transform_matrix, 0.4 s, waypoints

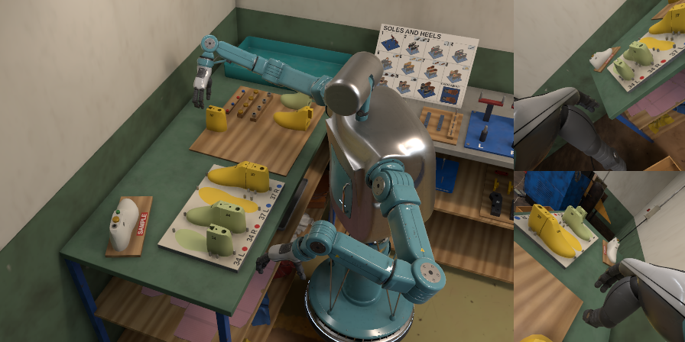R 525 -523 1003, 1 0 -100, 60 80 1, 46, tips 15 17 124, 21 77 126, 4 78 125. L 449 350 997, 0 0 -100, -87 50 0, 96, tips 15 12 123, 21 -106 124, 4 -106 125. Base. Camera 705 1260 2246, -15 -72 -67, -97 23 -3
right matrix: -0.797 0.604 0.008 0.525 0.604 0.797 0.001 -0.523 -0.006 0.005 -1.000 1.003; gripper: 0.046; thumb: 0.015 0.017 0.124; index: 0.021 0.077 0.126; middle: 0.004 0.078 0.125
left matrix: -0.500 -0.866 0.000 0.449 -0.866 0.500 -0.004 0.350 0.003 -0.002 -1.000 0.997; gripper: 0.096; thumb: 0.015 0.012 0.123; index: 0.021 -0.106 0.124; middle: 0.004 -0.106 0.125
base: 0.000 0.000 0.000

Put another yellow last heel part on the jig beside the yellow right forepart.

right matrix: -0.792 0.611 0.006 0.483 0.611 0.792 -0.006 -0.589 -0.009 -0.001 -1.000 0.971; thumb: 0.015 0.016 0.124
left matrix: -0.500 -0.866 0.002 0.449 -0.866 0.500 -0.003 0.350 0.002 -0.003 -1.000 0.997
